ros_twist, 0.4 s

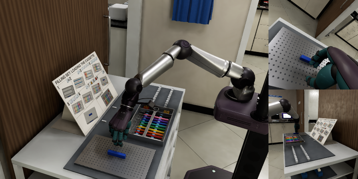R 455 550 928, -1 0 -100, 3 100 0, 30, tips 15 25 124, 24 69 125, 6 70 125, -9 40 66, -21 40 60. Base. Camera 58 1297 1646, 38 -79 -48, -89 -45 5

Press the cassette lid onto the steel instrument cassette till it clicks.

twist: {linear: {x: 0.001, y: 0.074, z: -0.032}, angular: {x: -0.01, y: -0.01, z: 0.29}}
gripper: {position: 0.030}
thumb: {thumb_x: 0.000, thumb_y: 0.000, thumb_z: 0.000}
index: {index_x: 0.000, index_y: 0.000, index_z: 0.000}
middle: {middle_x: 0.000, middle_y: 0.000, middle_z: 0.000}
ring: {ring_x: 0.000, ring_y: 0.000, ring_z: 0.000}
little: {little_x: 0.000, little_y: 0.000, little_z: 0.000}
cmd_vel: {linear: {x: 0.000, y: 0.000}, angular: {z: 0.000}}
